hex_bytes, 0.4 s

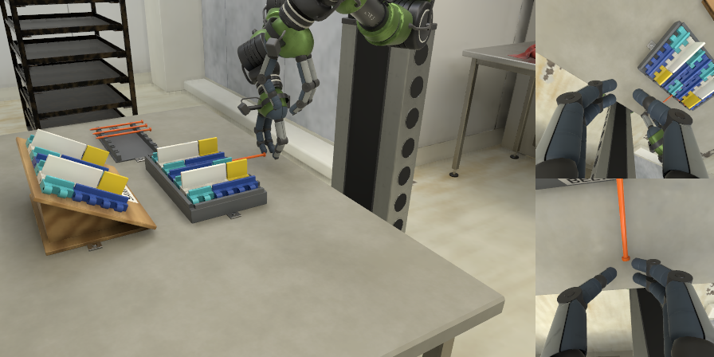R 13 437 1097, 0 100 0, -50 0 87, 21, tips 0 -20 145, 12 18 146, -12 18 146. L 37 250 865, 0 100 0, -88 0 47, 22, tips 0 20 145, 12 -19 147, -12 -19 147. Base. Camera 482, 0 42 91, 100 -1 0

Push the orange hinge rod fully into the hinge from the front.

8B47857F9800800800D2F80080080080080180C800800800805802803800800800D3C800800800800800800800800800800800800
